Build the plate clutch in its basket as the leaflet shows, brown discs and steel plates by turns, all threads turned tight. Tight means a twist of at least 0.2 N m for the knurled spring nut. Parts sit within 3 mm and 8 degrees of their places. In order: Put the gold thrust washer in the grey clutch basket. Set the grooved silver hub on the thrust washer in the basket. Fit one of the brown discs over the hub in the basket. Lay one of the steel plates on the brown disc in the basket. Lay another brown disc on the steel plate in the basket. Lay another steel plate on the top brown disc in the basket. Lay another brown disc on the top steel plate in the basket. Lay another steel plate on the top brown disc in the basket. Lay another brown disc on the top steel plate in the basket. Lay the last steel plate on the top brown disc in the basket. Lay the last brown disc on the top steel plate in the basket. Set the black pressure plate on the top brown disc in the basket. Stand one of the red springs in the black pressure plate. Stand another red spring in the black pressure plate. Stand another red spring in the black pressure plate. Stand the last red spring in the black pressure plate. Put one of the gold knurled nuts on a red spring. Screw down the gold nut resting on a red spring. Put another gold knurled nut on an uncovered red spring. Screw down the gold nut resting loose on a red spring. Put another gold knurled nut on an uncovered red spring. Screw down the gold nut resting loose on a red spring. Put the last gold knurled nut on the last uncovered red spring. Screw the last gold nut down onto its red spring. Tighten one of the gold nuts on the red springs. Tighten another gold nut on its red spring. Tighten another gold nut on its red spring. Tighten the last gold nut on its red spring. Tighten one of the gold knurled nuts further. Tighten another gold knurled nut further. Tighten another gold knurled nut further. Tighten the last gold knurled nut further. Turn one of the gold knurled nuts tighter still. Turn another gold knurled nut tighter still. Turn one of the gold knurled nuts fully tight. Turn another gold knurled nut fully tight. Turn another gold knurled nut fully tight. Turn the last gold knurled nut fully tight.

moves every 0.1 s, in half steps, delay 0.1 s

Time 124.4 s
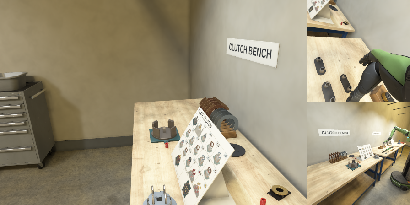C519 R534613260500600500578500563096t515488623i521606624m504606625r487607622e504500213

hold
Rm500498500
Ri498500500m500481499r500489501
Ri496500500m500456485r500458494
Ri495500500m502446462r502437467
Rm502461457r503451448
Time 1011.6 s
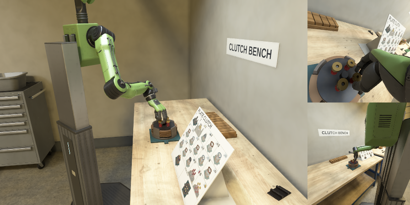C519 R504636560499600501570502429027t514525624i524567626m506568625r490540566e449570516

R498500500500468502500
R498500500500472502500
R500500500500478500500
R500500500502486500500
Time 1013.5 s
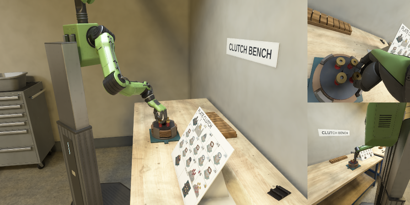C519 R503636560497600501585503447016t514530624i525562626m505560624r490540561e450563510

R500500502500522498500t506532487i496482493m500489495r500501497
R500500500500524498500t508535484i496481492m500487494
R500500500500524498500t509532487i496482493m500488495r500501498
R500500500498524500500t510535484i495481492m500487493
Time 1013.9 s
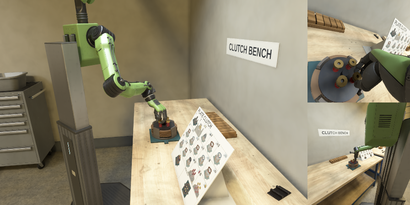C519 R503636560498600502575502434015t511531624i525561625m505560624r490541558e449568513

R500500500498524500500t511535484r500501499
R500500500498524499500t512535484r500501499
R500500500500524498500t514535484
R500500500500520498500
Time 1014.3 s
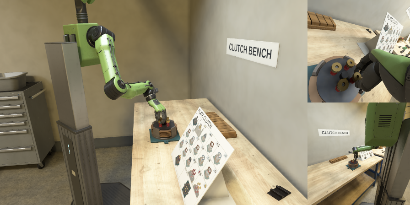C519 R503636560499600501563501423015t508531623i524561625m506561624r490542556e449572518

R500500500500516500500
hold
Rt516535484
hold
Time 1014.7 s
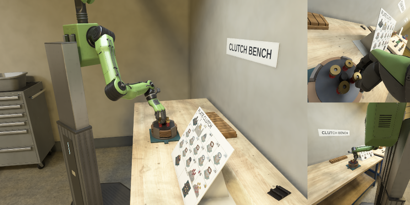C519 R503636560500600500555500416015t508531623i524561625m506561624r490543556e449574520

Rt517535483
Rt511522493i497488496m499491497
R500500500500502500500t502504499i500498499m500498499
Rt500499500i500501500m500501500
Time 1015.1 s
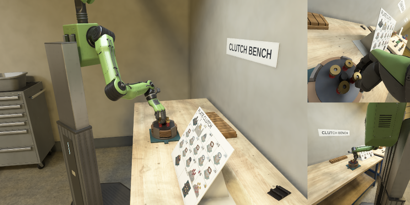C519 R503636560500600500555500416015t509531623i524561625m506561624r490543556e449574520

R500500500t500498500i500502500m500502500
Rt500498500i500504500m500503500
Rt502496500i500505500m500505500r500499502
Rt505497500i499504500r500499505
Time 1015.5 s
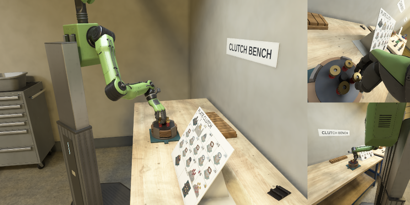C519 R503636560500600500554500416021t508528624i525564625m506563624r490543556e449574520

Rt505499501i499502500m500502501r500499505
R500500500500496500500t504501501m500501501r500499506
R500500502500488502500t503501500r500499505
R500498502500482502500r500499504
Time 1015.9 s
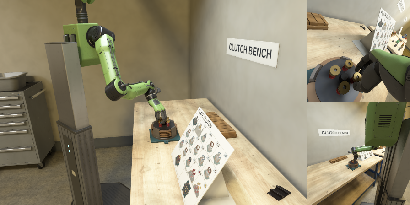C519 R503636560500600500555500416027t513525624i524568625m506567625r490541561e449574520

R500498500502474501500t501500500
R500500500502468501500r500500501
R500500500502466501500r500500501
R498500500500468502500
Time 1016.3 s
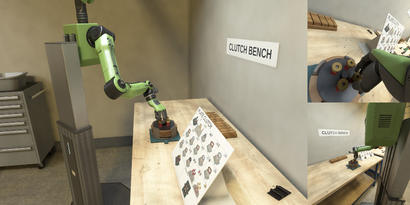C519 R504636560499600501569502427027t515526624i524568625m506567625r490540565e449570516

R498500500500468502500
R500500502500472502500
R500498500502480500500
R498500500502488500500
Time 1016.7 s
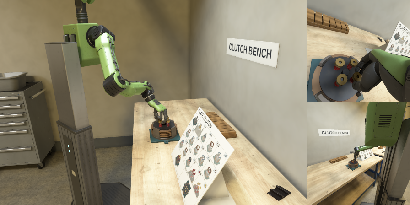C519 R504636560497600501583503445027t515526624i524568625m506567625r490540566e450565511

R498500500500494500500
hold
hold
R500500502500500500500t500505500i500495500m500495500
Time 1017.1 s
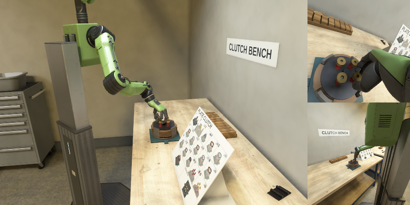C519 R503636560497600501586503450027t515526624i524568625m506567625r490540566e450563509

hold
R500500500t500505500i500495500m500495500
Rt501504499i500498499m500498499
Rt502518494i498492497m500492496r500500498
Rt504531488i497485495m499486493r500500497
R500500500500502500500t504535484i497482494m499483492r500500497
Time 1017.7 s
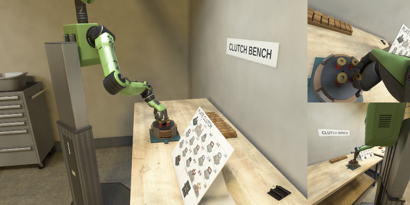C519 R503636560497600501586503450019t515529624i524564625m506563625r490540566e450563509

R500500500500510500500r500500497
R500498500500518500500t505533485m500485493r500500497
R500498500500522500500r500500497
R500500502500524500500t505529488i498483494m500488495r500500497
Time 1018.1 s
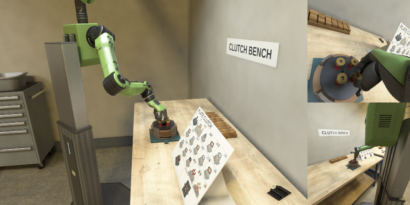C519 R503636560497600501583503444016t514531624i524564625m506561624r490540561e450564511

R500500502500524500500t506533485i497482493m499486493r500501497
R500500502500524498500t507534484m499485493r500501497
R500500500500524498500
R500500500498524499500t510534484r500501499
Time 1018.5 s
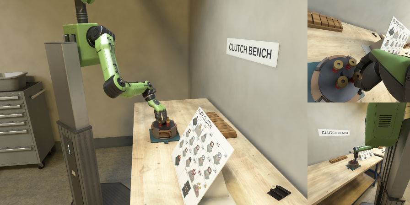C519 R503636560499600502572502431016t511531624i524563625m506561625r490541557e449569515

R500500500498524500500
R500500500498522499500
R500500500500520498500t512534484i497482493r500501499
R500500500500516500500
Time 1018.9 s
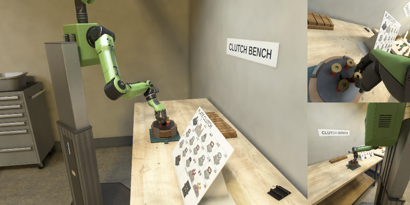C519 R503636560500600501560501420015t509532623i524562625m506561625r490542556e449573519

Rt514534484
hold
R500500500500502500500t516534484
hold
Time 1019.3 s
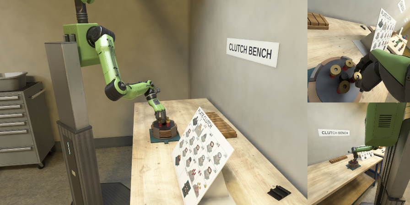C519 R503636560500600500555500416015t509532623i525562625m506561625r490543556e449574520

Rt510522492i497489496m499490496
Rt501504499i499498499m500498499
Rt498499500i500501500m500501500
Rt499498500i500502500m500503500
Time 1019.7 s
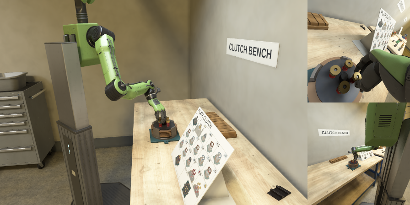C519 R503636560500600500554500416018t509530624i525563625m506562625r490543556e449574520

Rt500498499i500503500m500504500
Rt501496500i500505500m500505500r500499502
Rt504497500m500503500r500499505
Rt505498501i499501500r500497506
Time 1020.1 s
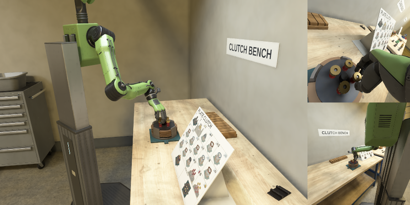C519 R503636560500600500554500416026t509526623i525567625m506567625r490542557e449574521

R500494502r500498506
R500484502498498499500t503501500r500499505
R500474500t502501500
R498474500497500497500r500500502
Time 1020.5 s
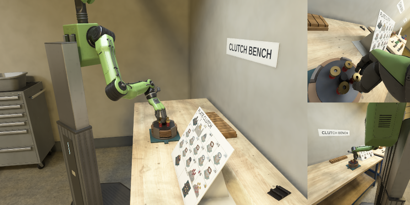C519 R504634560501600499555499416027t514526624i524567625m506567625r490540564e449574520

R498480500
R500490500r500500501
hold
hold
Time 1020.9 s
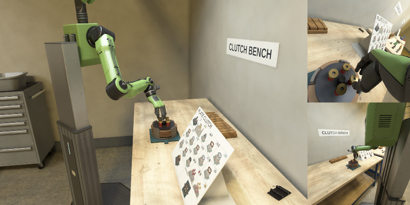C519 R503630560502600499554498416026t515526624i524567625m506567625r490540566e451573519

R508500500500492500500
R515500500500484498500
R520502499500478498500
R523502500500474498500
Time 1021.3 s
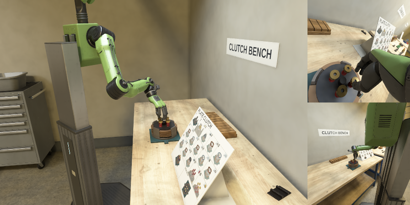C519 R505630560503600499560497420026t515526624i524567625m506567625r490540566e451572518

R523502500500472498500
R521500501500472498500
R519500503500472498500
R517500504498472500500
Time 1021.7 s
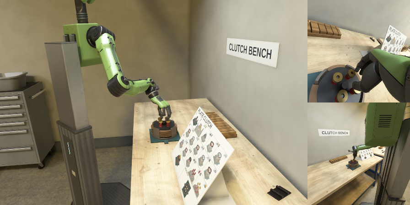C519 R510631560504600499575496434026t515526624i524567625m506567625r490540566e454567515

R517498504498474499500
R517498504498474499500
R514500505498478499500
R509500504500484500500
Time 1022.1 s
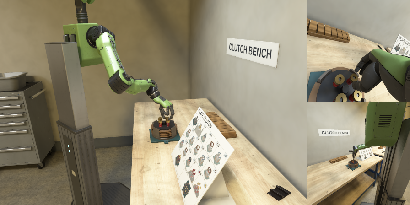C519 R514631561504600498586496450026t515526624i524567625m506567625r490540566e456563512

R505498503500492500500
hold
hold
hold
R497510497
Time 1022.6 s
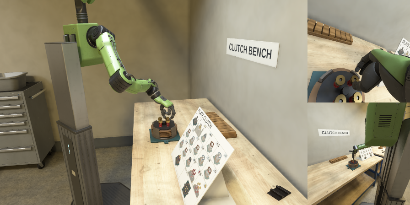C519 R515631561504600498589495454026t515526624i524567625m506567625r490540566e458561511

R497522495503500503500
R497526497
R500522498501500504500
R500514502
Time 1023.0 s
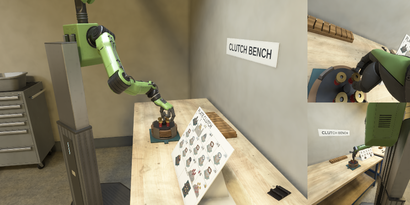C519 R515635561502600499589498454026t515526624i524567625m506567625r490540566e456562511

hold
hold
R500498500t500503500i500497500m500497500
Rt500507500i500493500m500493500
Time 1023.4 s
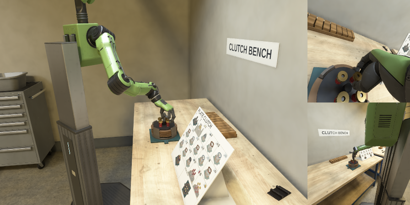C519 R515636561501600499589498454026t515526624i524567625m506567625r490540566e455564512

Rt501508498i500497499m500497499r500500499
Rt502519494i499492497m500493497r500500497
Rt503528488i498487495m500489494
Rt503528489m499488495r500500497
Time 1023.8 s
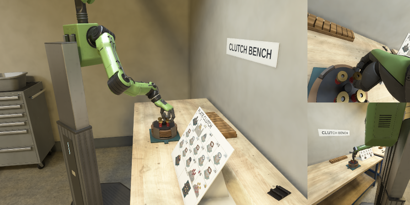C519 R515636561501600499589498454018t515531624i524564625m506563624r490540564e455564512

Rt503530487i497484495m499486494r500500497
R500498500500506500500t504532486i497483494m499485494r500500497
R500498500500512500500r500500497
R500500500500516500500r500501497
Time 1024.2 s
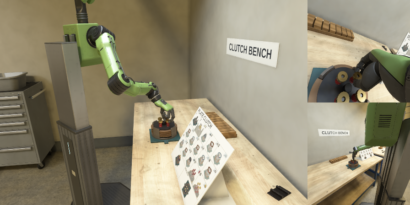C519 R515636561501600499588498452017t515531624i524563625m505562624r490540560e455564512

R500500498500518500500r500501497
R500500498500516500500
R500500498500512500500
Rr500501499
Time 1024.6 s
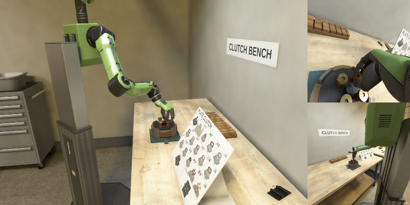C519 R515636561502600499582498442016t514531624i524563625m505562624r490541557e455567515

hold
hold
R500500498500506500500r500501499
R500500498500512500500
R500498498500516500500
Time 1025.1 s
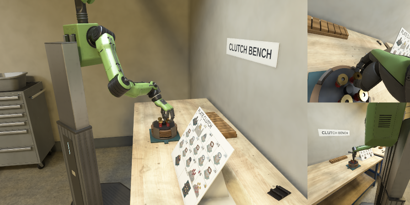C519 R515636561502600499580498440016t514531624i524563625m505562624r490542556e454568516

R500498498500518500500
R500500498500516500500
R500500498500512500500t507533485
R500498498500508500500
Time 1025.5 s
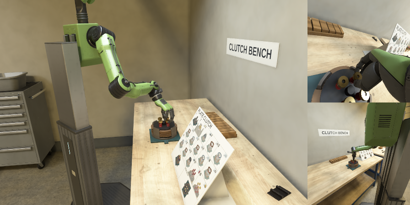C519 R515636561502600499573498432016t513531624i524563625m505562624r490543555e454571519

hold
hold
R500500498500506500500
R501500498500512500500
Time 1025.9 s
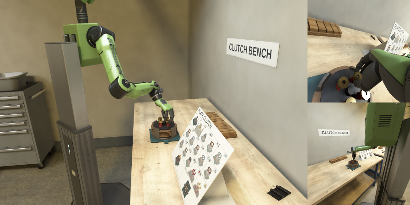C519 R515636561502600499571498429016t513531624i524563625m505562624r490543555e454571519

R501498498500516500500
R501498498498518500500
R501500498498516500500t509533485
R501500498500512500500
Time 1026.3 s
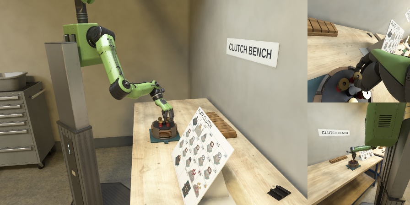C519 R515636561502600498563498422016t513531624i525562625m505562624r490543555e455574522

hold
R501498498500504500500
R501500498500502500500
R501500498
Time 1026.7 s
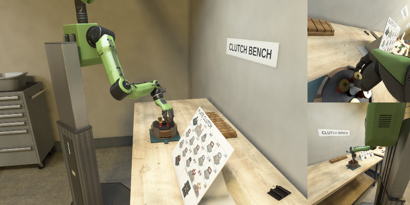C519 R515636561502600498559497419016t513531624i525563625m505561624r490543555e455575524

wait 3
R500500500
hold
Rt509533485i496483494m501487494
hold
R500500500
hold
hold
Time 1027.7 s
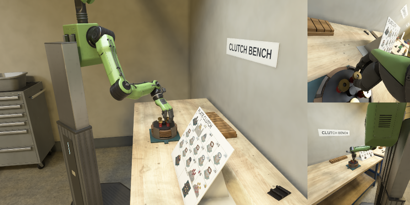C519 R514636561502600498559498419016t514531624i525564625m506562624r490543555e455575524

hold
Rt506524491i497487495m500491496
Rt502507498i499496499m500497499
Rt500499500i500501500m500501500
Rt500498500i500502500m500502500
Rt500497500i500503500m500503500
Ri500503500
Ri500502500
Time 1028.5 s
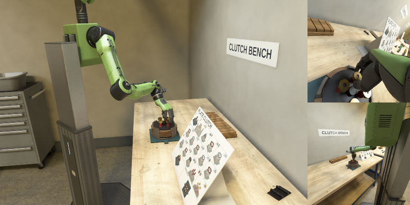C519 R514636561502600498559498419022t514528624i525566625m506565625r490543555e455575524

Rt501498500i499500500r500499502
Rt501499500m500501500r500499505
Rr500499505
Rr500499505
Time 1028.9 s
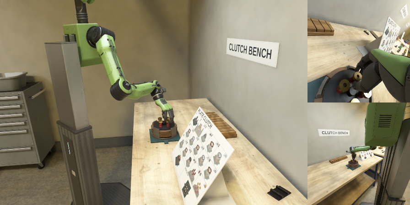C519 R515636561502600498558498419026t515526624i524567625m506566625r490542559e455575524

Rm500501500r500499505
Rr500499505
hold
hold
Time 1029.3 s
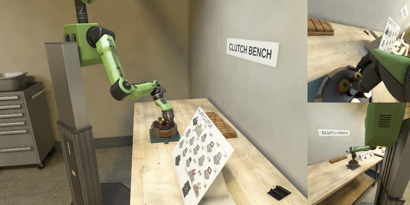C519 R515636561502600498558498419026t515526624i524567625m506567625r490540565e455575524

hold
R500500500500498500500
R502500500500492500500
R501498498500484500500
R501498498500476500500
R500498498500470500500
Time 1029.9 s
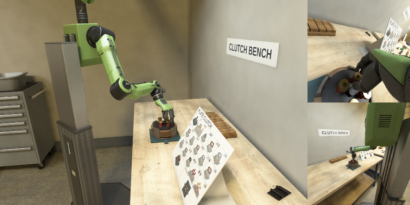C519 R515636561502600498563497422026t515526624i524567625m506568625r490540566e455574522

R500500500500468500500
R500500500500466500500
R498500500500468500500
R498500500500470500500
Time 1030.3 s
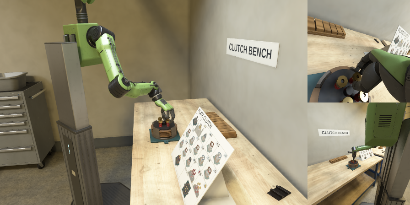C519 R515636560502600499579498439027t515526624i524567625m506568625r490540566e455568516

R500500500500476500500
R498500500500484500500
hold
hold
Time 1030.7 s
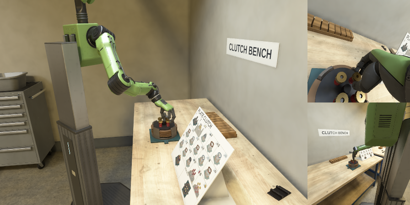C519 R515636560502600499589498453027t515526624i524567625m506568625r490540566e455564512

R500500502
Rt500507500i500496500m500493500
Rt500510500m500491500
Rt500506500i500495500m500496500
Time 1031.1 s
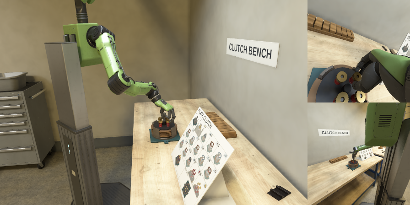C519 R515636561502600499589498454024t515527624i524566625m506566625r490540566e455564512

Rt500501500i500499500m500500499
Rt502513496i499493498m500494497r500500499
Rt503527489i498487495m499487494r500500497
Rt503528489i498487495
Rt503526490r500500497
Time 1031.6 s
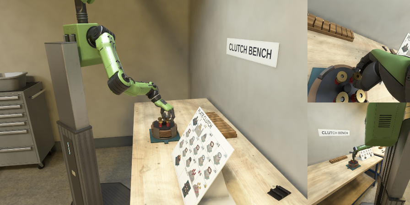C519 R515636560502600499589498454018t515530624i524564625m506562625r490540565e455564512

R502500500500504500500t504529488i497485495m500488495r500500497
R502500500500512500500t505532486i497483494m500487494
R502498501500518500500t505533485m500486494r500500497
R502498501500522500500
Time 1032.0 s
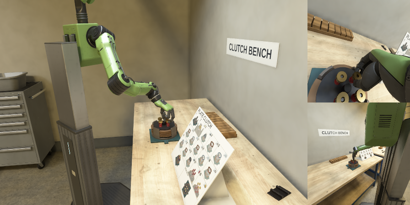C519 R515636560502600499587498451016t514531624i524564625m506561624r490540561e455565513

R502500501500524500500r500501497
R502500501500526500500
R502500500500524500500
R502500500500520500500t510533485m498485492r500501498
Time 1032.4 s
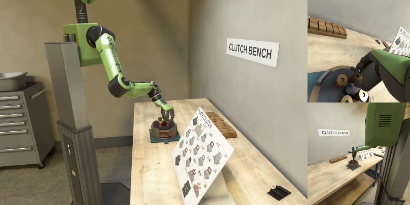C519 R515636561501600499578498437016t511531624i524563625m507561625r490541558e454569517

R502500500500514500500
R500500500500508500500
Rt512533484m499485493r500501500
hold
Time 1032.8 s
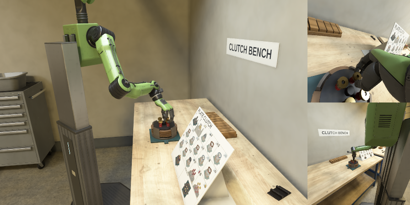C519 R515636561502600498571498430015t510532624i524562625m506561624r490542556e454571519

hold
R502498500500506500500
R502498501500512500500t512533485i496483494m500486494
R502498501500516500500
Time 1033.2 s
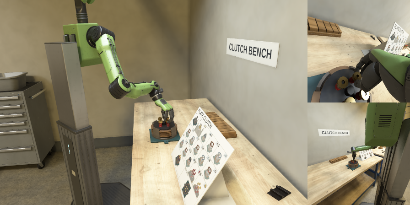C519 R515636561502600498570498429015t511531623i524562625m505560624r490543556e454572520

R502498501500518498500
R502500501500518498500t513534484
R502500501500514500500
R502498501500508500500
